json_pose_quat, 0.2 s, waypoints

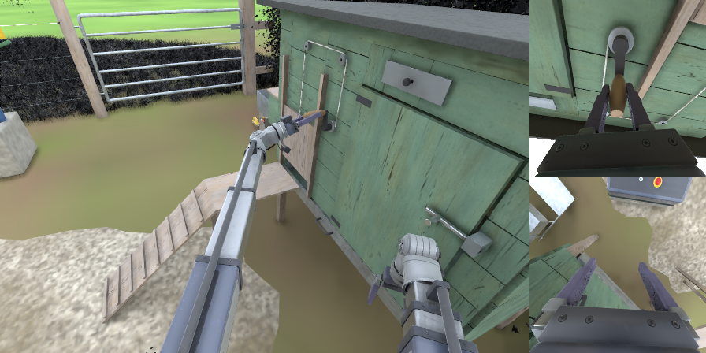R 510 -139 781, 0 -1 -100, -3 100 -1, 80. L 990 211 1080, 69 -68 27, 73 63 -29, 30. Camera 46 36 1496, 74 30 -60, 38 -93 0
{"right": {"position": [0.510, -0.139, 0.781], "rotation": [0.000, 0.017, -1.000, 0.003], "gripper": 0.080}, "left": {"position": [0.990, 0.211, 1.080], "rotation": [0.683, 0.142, 0.589, -0.409], "gripper": 0.030}}

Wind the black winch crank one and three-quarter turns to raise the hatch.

{"right": {"position": [0.508, -0.140, 0.782], "rotation": [-0.001, 0.018, -1.000, 0.002]}, "left": {"position": [0.956, 0.177, 1.072], "rotation": [0.727, 0.345, 0.522, -0.283], "gripper": 0.000}}
